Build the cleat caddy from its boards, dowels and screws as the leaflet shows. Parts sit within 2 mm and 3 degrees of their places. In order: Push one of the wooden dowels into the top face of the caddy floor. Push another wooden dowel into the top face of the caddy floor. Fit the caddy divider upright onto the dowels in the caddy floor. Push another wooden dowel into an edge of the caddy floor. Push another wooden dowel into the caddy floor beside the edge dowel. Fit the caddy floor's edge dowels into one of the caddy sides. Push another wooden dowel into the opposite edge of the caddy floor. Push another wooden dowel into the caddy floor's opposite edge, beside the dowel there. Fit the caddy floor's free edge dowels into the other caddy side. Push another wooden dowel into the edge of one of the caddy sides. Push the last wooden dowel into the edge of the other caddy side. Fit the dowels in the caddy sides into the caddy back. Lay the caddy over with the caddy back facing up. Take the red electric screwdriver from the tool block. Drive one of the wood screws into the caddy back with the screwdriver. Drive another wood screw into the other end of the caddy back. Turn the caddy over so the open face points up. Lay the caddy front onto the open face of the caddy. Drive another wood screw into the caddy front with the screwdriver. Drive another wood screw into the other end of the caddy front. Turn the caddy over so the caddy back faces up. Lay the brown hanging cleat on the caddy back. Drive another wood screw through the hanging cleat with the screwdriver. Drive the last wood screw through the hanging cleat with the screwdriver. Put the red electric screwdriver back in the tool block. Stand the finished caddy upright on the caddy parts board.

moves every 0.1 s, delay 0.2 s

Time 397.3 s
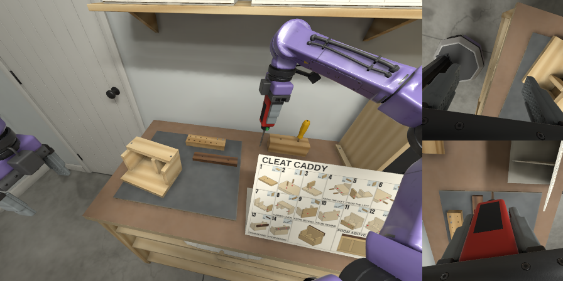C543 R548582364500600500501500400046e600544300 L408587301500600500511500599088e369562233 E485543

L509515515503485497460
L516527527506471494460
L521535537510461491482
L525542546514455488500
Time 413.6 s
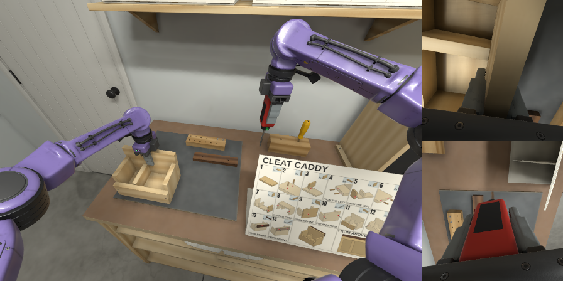C543 R548582363500600500501500400046e600544299 L439635365501600500520500598022e414567285 E485543

L501440497
L500441498e506481497
L500444498e508483498
L500444498
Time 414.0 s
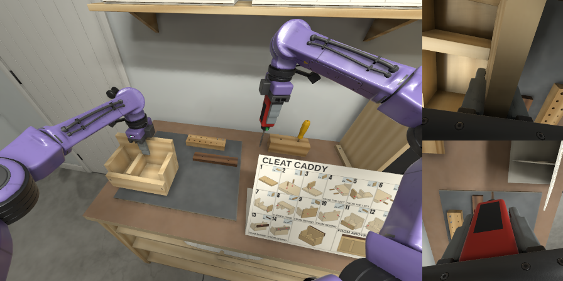C543 R548582363500600500501500400046e600544299 L439618365501600500519500598022e415559284 E485543

L500447498
L501459498
hold
hold
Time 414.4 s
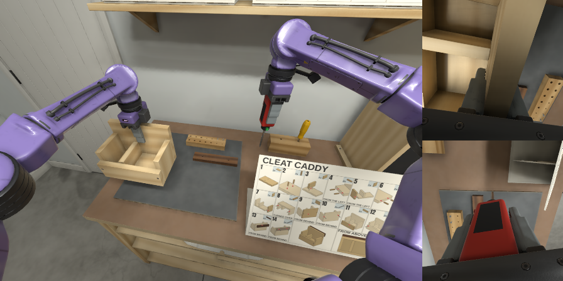C543 R548582363500600500501500400046e600544299 L439603365501600500520500598022e418554283 E485543

hold
L499495497
L500495496498500501500
hold
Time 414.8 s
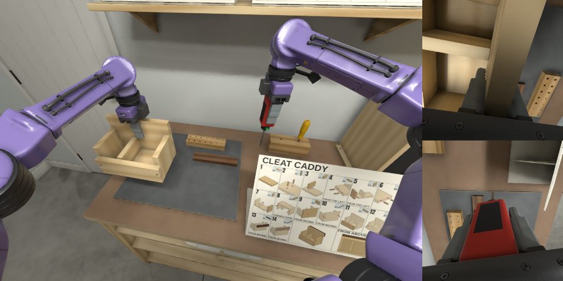C543 R548582363500600500501500400046e600544299 L439601365501600501520499598022e419554283 E485543

hold
L501495497498500500500
hold
L500496497
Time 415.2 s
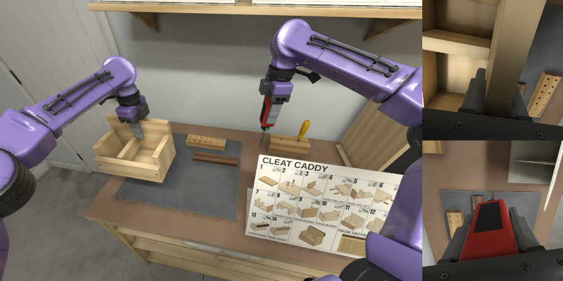C543 R548582363500600500501500400046e600544299 L439601365500600501520499598022e419554283 E485543

L500496497498500501500
hold
hold
hold
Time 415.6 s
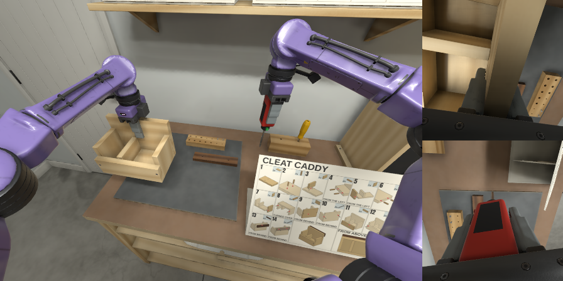C543 R548582363500600500501500400046e600544299 L439601365500600500520500598022e420554284 E485543

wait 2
L500496496
L500495494
L501495493
hold
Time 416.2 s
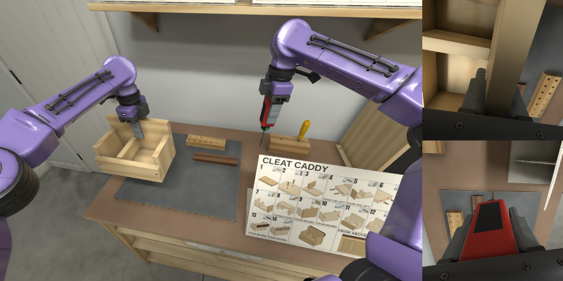C543 R548582363500600500501500400046e600544299 L439601365500600500520500598022e420554284 E485543

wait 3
L500496497
L499496497499500500500
L497496498500500500500
L494497500502500500500
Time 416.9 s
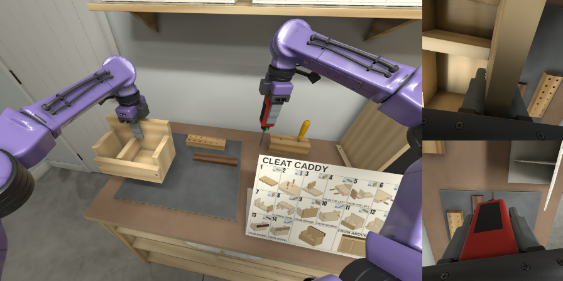C543 R548582363500600500501500400046e600544299 L439601365500600500520500598022e418553283 E485543

L491497502504500499500e488494493
L487498503506500499500e484491490
L484499504508501498500e481489486
L481501504510501498500e480489483
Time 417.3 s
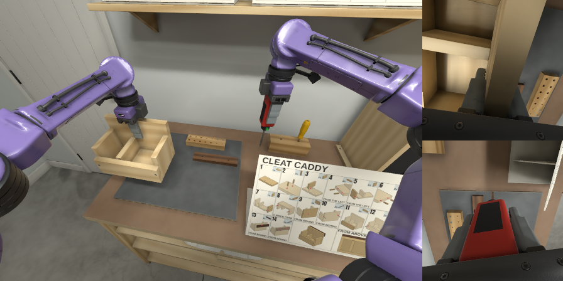C543 R548582363500600500501500400046e600544299 L437602366502600506520494598022e414553281 E485543

L478502505513502497500e476488479
L476503505515502497500e473487476
L474503505517502496500e470487473
L472504503519503496500e468488470
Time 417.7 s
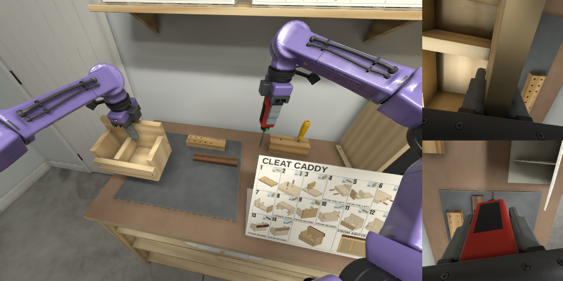C543 R548582363500600500501500400046e600544299 L431603369505598521521478595022e406548275 E485543

L472504502521503495500e467490466
L473505500522504494500e466495465
L475504498524504493500e466497463
L478503495526504492500e467500462
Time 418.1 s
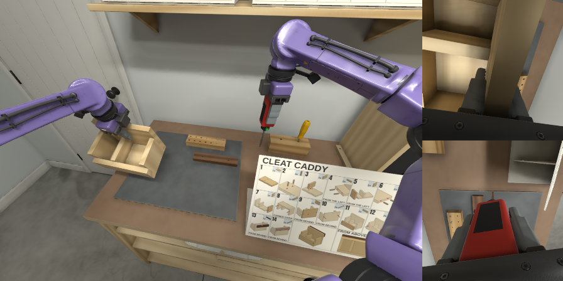C543 R548582363500600500501500400046e600544299 L422606371512589544523454586022e395546266 E485543

L482502491527505492500e467504461
L487500486528505491500e468509460
L492498482528506490500e469514460
L499496476530506489500
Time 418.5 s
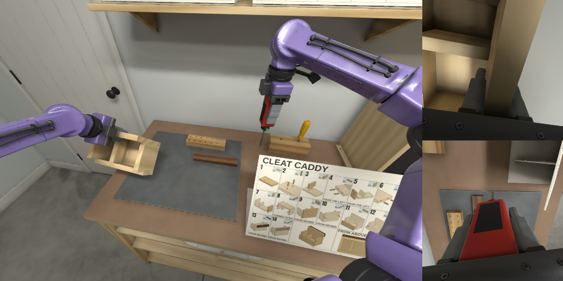C543 R548582363500600500501500400046e600544299 L416609371521573565522432570022e384547254 E485543

L505492470531506488500
L512488464531506488500e472532456
L517484462527506488500e480523463
L521481461523505490500e490508472
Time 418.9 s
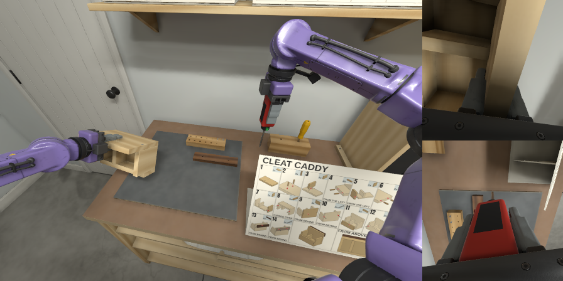C543 R548582363500600500501500400046e600544299 L415609364533545583517411542022e375554241 E485543

L524478462519504491500e496496477
L525476462517503492500e499492480
L524474463516502492500e499494480
L521475466514502493500e500495483
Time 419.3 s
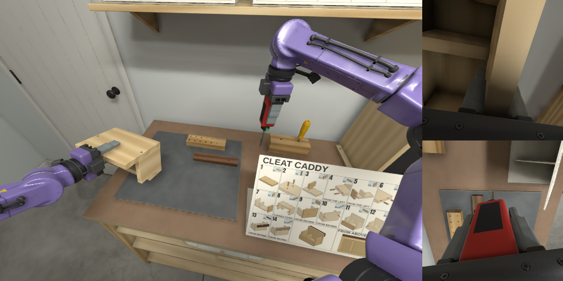C543 R548582363500600500501500400046e600544299 L422604351542518589507402517022e372555232 E485543

L517478472511502495500e500497486
L512482479508501496500e500499489
L508486486e500501493
L505491492504500498500e500504498
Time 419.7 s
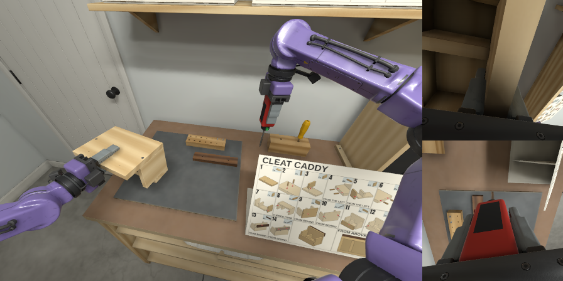C543 R548582363500600500501500400046e600544299 L427598343544507590503400506022e371553226 E485543

Le500503500
hold
L501495498504500499500
L501495498505500498500
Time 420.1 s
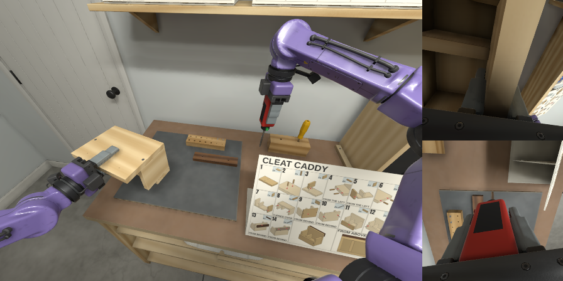C543 R548582363500600500501500400046e600544299 L429597340544504590501400504022e371553225 E485543

L501495498505500498500
R501498498 L500497498
L500507498504500499500
L500520498
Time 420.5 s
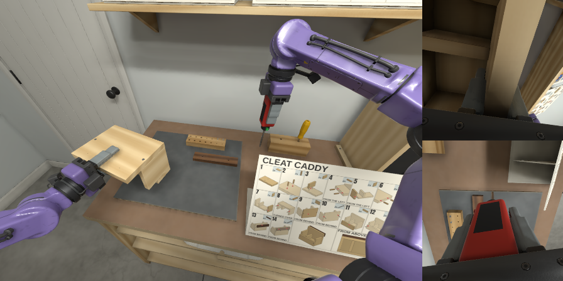C543 R548582363500600500501500400046e600544299 L429596340544502590500400502022e371554226 E485543

L501532498
L500538498
L501539498
L500540498
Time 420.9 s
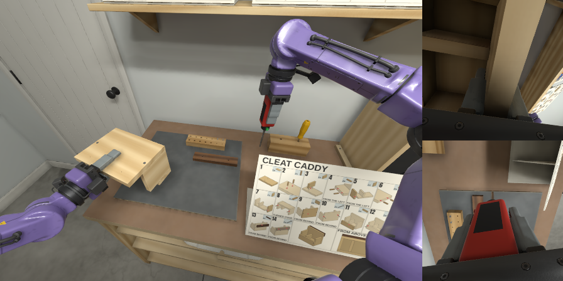C543 R548582363500600500501500400046e600544299 L429603340544500590500400500022e371557231 E485543

L501540498
L501540498
L501540498
L501539498
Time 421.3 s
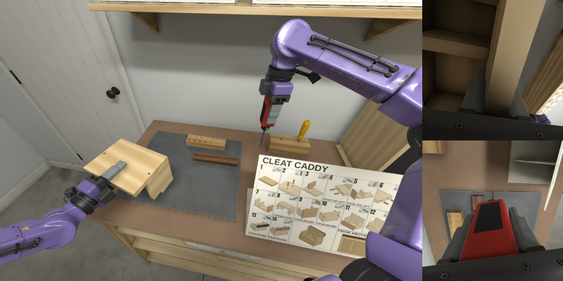C543 R548582363500600500501500400046e600544299 L429617340544500590500400500022e372561239 E485543

L501529497
hold
hold
L501498498
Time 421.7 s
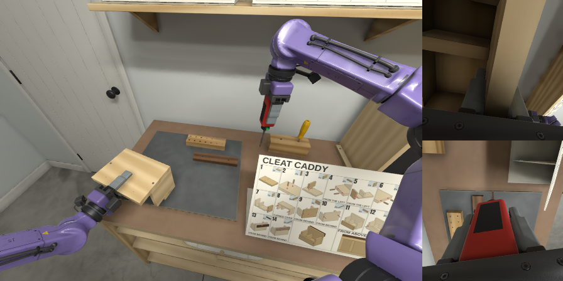C543 R548582363500600500501500400046e600544299 L429630340544501590500400501022e373566245 E485543

hold
hold
hold
hold
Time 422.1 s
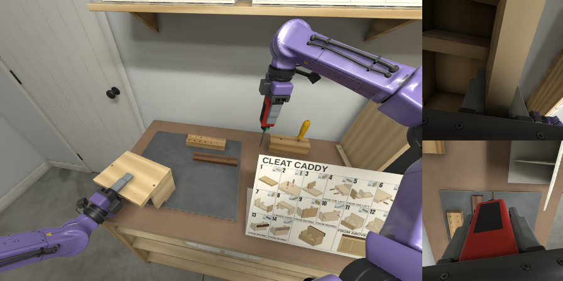C543 R548582363500600500501500400046e600544299 L429631340544501590500400500022e373566246 E485543

R501498498 L501496500
R501498497 L501496501
hold
R501498498
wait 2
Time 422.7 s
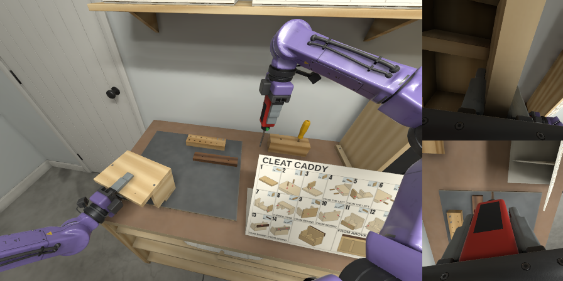C543 R548582363500600500501500400046e600544299 L429631341544501590500400501022e373566246 E485543

hold
L500497499503500498500
L500498499
hold
L500498498
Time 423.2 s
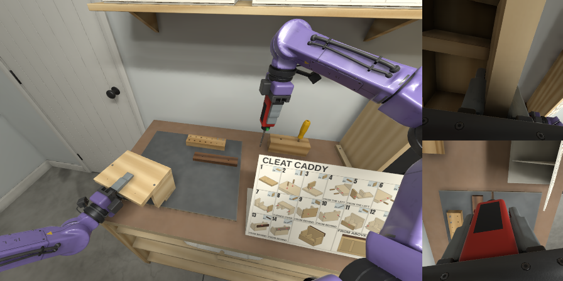C543 R548582363500600500501500400046e600544299 L429631341544500590500400500022e373567246 E485543

hold
hold
R497497496 L501499499500500500518
R493496494
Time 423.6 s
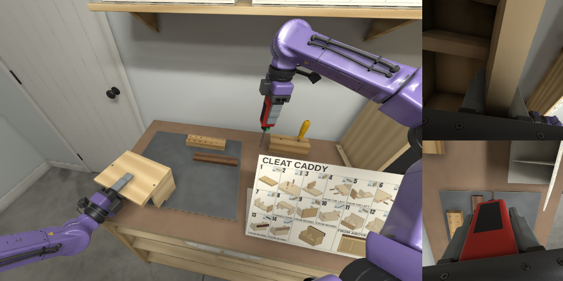C543 R548582363500600500501500400046e600544299 L429631341544499590500400499022e373567246 E485543

R488495492501500500500
R483495491 L498502496
R478495490501501499500 L493501486
R475494488502501499500 L485501472
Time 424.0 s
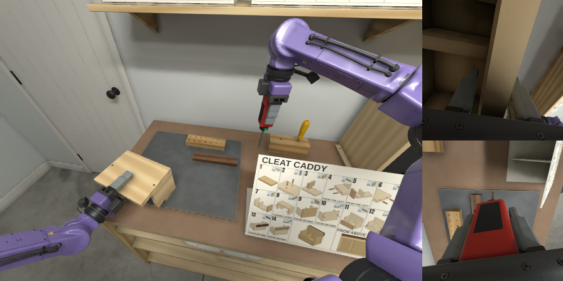C543 R544581361500600501501501400046e599543299 L429631341544500590500400500040e373567247 E485543

R472492486 L477500453e483505444
R470491484502501500500 L472497443e483507427
R468491483502501500500 L477486452500499497500
R467491483502501500500 L485473472499497493500
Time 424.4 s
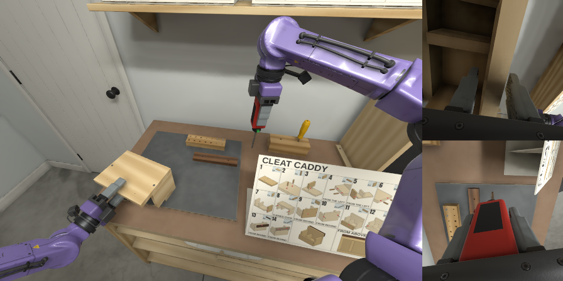C543 R535579357501600503500502400046e596540300 L421631327544500590500400500040e369568233 E485543

R467492484502501500500e486490502 L489458496498493483500
R469492485 L488447512496488474500
R468493485501501501500 L484441521494484463500
R468492484 L478440524493481456500
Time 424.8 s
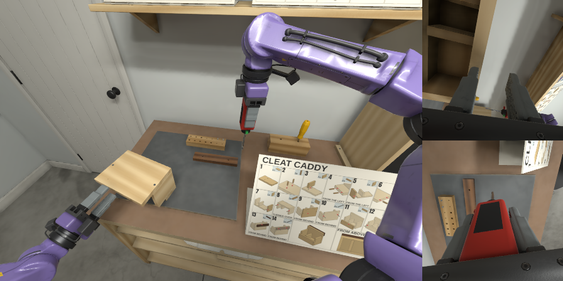C543 R526577353501600505499505400046e591536300 L417620324538496593486401502040e367567217 E485543

R467491483502500500500 L473444524493479452500
R467491483 L470450522494479450500e502490497
R467492483 L468457520495478449500e502491501
R467492484501500501500 L467464517495478448500e502491502
